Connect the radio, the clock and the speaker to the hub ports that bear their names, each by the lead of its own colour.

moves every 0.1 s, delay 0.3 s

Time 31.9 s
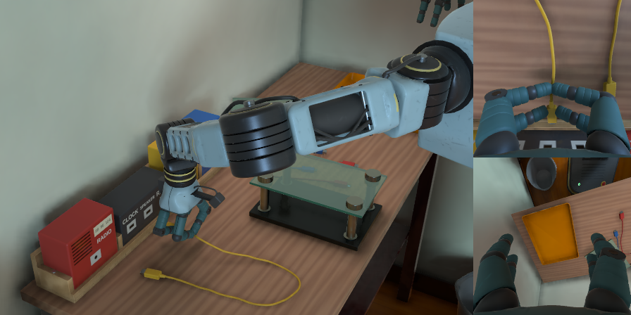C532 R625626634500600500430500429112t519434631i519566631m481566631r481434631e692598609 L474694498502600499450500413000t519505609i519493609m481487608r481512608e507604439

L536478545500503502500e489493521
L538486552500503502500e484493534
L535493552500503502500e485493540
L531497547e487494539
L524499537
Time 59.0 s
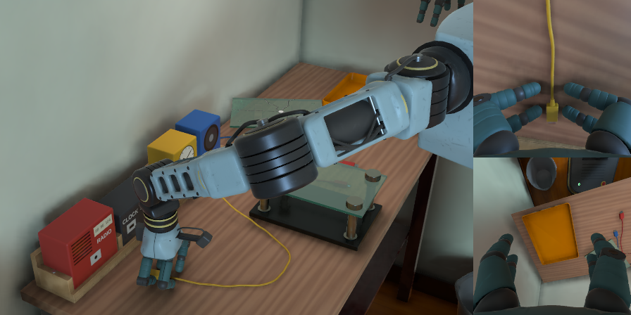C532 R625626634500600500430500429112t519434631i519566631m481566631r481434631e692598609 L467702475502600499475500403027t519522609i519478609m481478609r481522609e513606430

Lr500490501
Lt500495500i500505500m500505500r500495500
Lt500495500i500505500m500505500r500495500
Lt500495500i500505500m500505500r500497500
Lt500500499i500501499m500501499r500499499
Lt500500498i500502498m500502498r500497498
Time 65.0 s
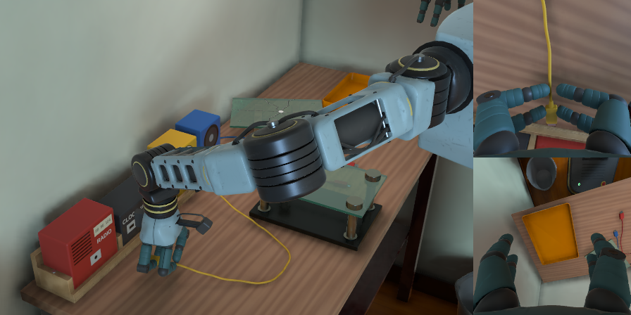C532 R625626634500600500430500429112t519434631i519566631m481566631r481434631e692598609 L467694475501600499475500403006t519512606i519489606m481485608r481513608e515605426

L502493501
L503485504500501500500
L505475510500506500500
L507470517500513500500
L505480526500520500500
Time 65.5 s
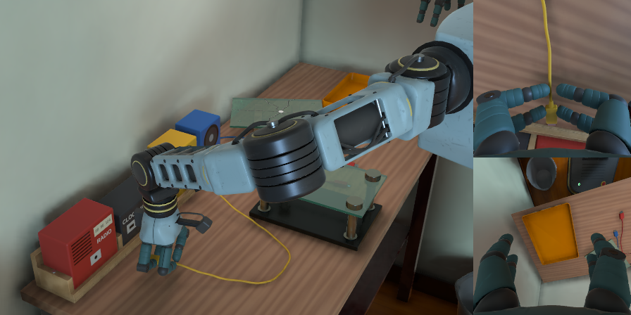C532 R625626634500600500430500429112t519434631i519566631m481566631r481434631e692598609 L467693475502600499475500403006t519512606i519489606m481485608r481513608e515605426

L500495532500524500500
L491510531500519500500e478499529
L484517525e478499531
L481517517e482498528
L484514510
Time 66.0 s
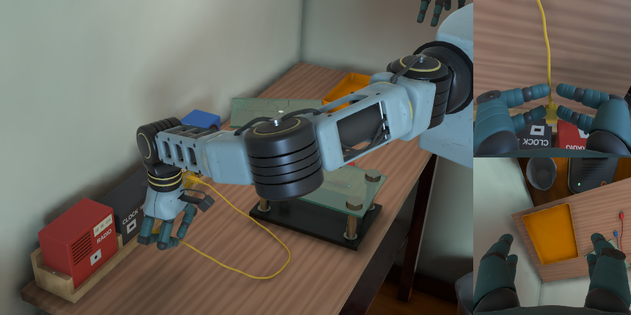C532 R625626634500600500430500429112t519434631i519566631m481566631r481434631e692598609 L469685483501600499456499410006t519512606i519489606m481485608r481513608e514604428

L490508505
L496503502500500501500
L499500500
hold
hold
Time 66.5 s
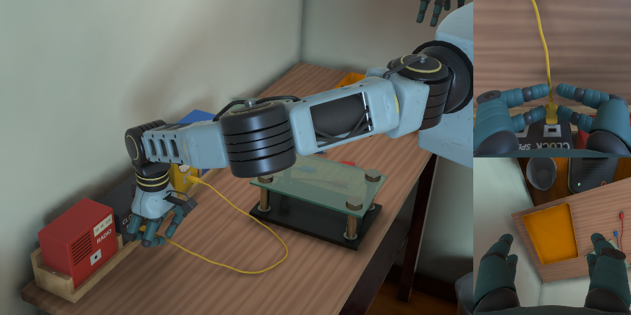C532 R625626634500600500430500429112t519434631i519566631m481566631r481434631e692598609 L462692491502600499448500415006t519512606i519489606m481485608r481513608e507604439

L499500501
L496500502500501501500
L495499503
L495499503
L495499503
L496500502
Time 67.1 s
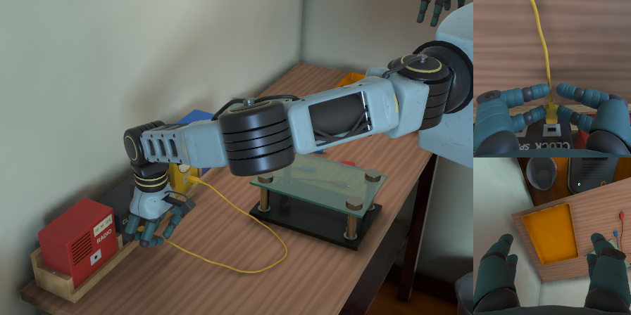C532 R625626634500600500430500429112t519434631i519566631m481566631r481434631e692598609 L461692491501600499448499415006t519512606i519489606m481485608r481513608e507604439

L497500501
hold
hold
L500499500
hold
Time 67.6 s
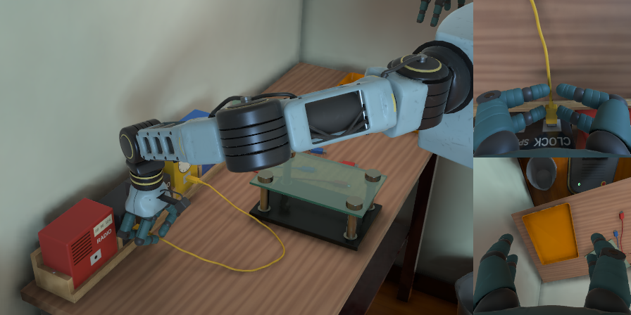C532 R625626634500600500430500429112t519434631i519566631m481566631r481434631e692598609 L459692492500600498447499415006t519512606i519489606m481485608r481513608e506604441

Lt500499499i500501499m500507496r500494496
L499499501t500496498i500505497m500510494r500490493
L497499501t500496497i500506496m500511492r500489492
L495500502t500497498m500511493
L494500503t500497499i500504499m500513493r500487493
L494500504i500502501m500512494r500488494
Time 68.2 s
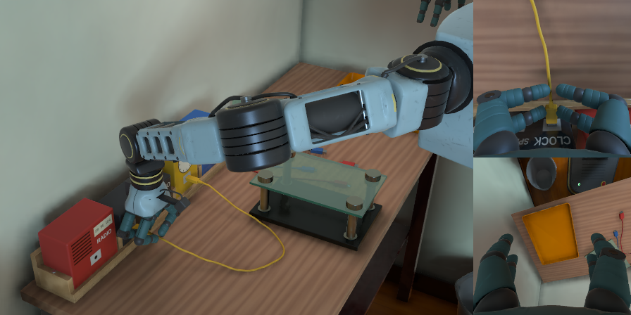C532 R625626634500600500430500429112t519434631i519566631m481566631r481434631e692598609 L459692492500600498447499415004t519511606i519490605m481485608r481513608e505604442

L494499504t500499500i500500501m500511494r500490494
L494500503t500504504i500493506m500503501r500499501
Lt500504504
L497500501m500504500
Lm500505499
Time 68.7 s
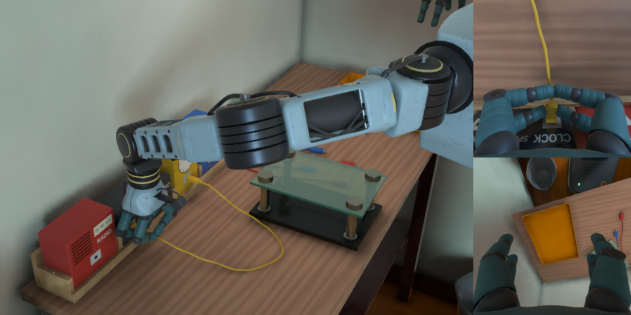C532 R626626634500600500430500429112t519434631i519566631m481566631r481434631e692598610 L457692493500600498447499415000t519508605i519495603m481486609r481513609e505604444

Lm500506498
Lm500506498r500497498
L499500500m500507497
L498500500r500496497
Lm500507496r500495497
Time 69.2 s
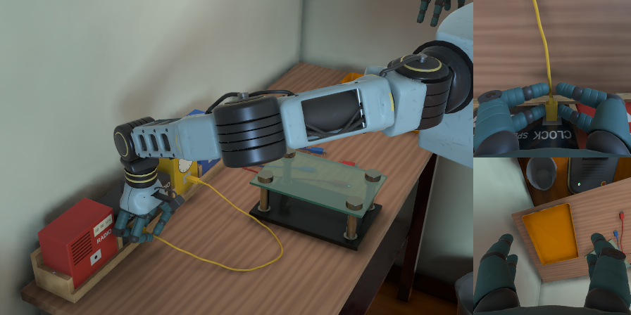C532 R625626634500600500430500429112t519434631i519566631m481566631r481434631e692598609 L456692494500600499447499415007t519512609i519488609m481485611r481514611e504604444

L497500501m500507496
Lm500508495
Lr500494496
hold
Lm500509495r500493496
Lm500509494r500493496
